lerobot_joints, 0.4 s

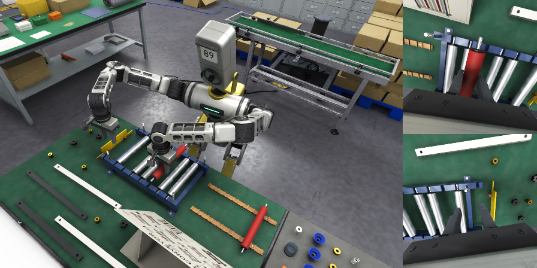R joints 129 66 -115 99 -73 98 31, 415 -355 187, 0 0 -100, 0 -100 0, 39. L joints 117 -3 -107 74 -59 82 62, 430 -74 156, 0 0 -100, -15 -99 0, 29. Torso joints 293. Base. Camera 948 293 997, -65 -26 -71, -42 91 5
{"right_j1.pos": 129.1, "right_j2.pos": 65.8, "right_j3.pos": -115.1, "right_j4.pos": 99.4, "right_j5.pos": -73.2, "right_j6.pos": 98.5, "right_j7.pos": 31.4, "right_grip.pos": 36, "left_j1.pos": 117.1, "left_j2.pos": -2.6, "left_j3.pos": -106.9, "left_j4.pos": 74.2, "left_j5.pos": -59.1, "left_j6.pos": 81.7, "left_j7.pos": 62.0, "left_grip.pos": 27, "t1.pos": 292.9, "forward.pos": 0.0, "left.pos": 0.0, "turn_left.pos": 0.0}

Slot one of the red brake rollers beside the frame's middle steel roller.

{"right_j1.pos": 129.2, "right_j2.pos": 65.9, "right_j3.pos": -115.0, "right_j4.pos": 99.5, "right_j5.pos": -73.1, "right_j6.pos": 98.5, "right_j7.pos": 31.4, "right_grip.pos": 36, "left_j1.pos": 112.9, "left_j2.pos": -8.5, "left_j3.pos": -109.4, "left_j4.pos": 74.0, "left_j5.pos": -61.2, "left_j6.pos": 76.0, "left_j7.pos": 66.3, "left_grip.pos": 0, "t1.pos": 292.7, "forward.pos": -0.2, "left.pos": 0.0, "turn_left.pos": 0.0}
